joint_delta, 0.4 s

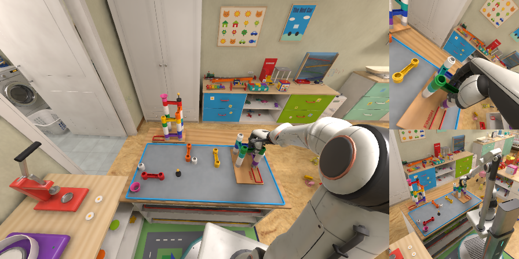R joints 6 13 118 38 22 -66, 635 11 984, 0 0 -100, 96 28 0, 17, tips 21 47 176, 34 85 178, 9 86 178, -14 60 79, -31 60 72. Torso joints 557. Base. Camera 20 183 1634, 70 24 -68, 32 -95 0

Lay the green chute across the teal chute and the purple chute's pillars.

R500499501498501501506t500496500i500504500m500503500r500500500l501500500 B500500500
